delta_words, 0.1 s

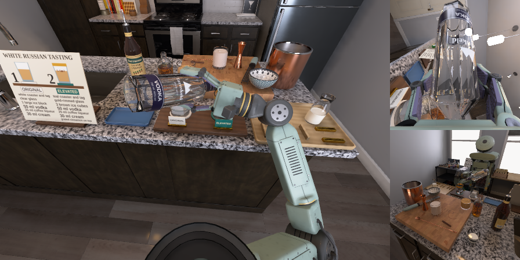R -29 219 380, -96 -16 23, 20 -96 17, 80. Base. Head 5 45. Camera 427, 0 71 71, 100 0 0

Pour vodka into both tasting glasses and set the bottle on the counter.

R left 9 down 29 near 8 tipaway 10 ccw 1 tipright 12 close 15 B500500500
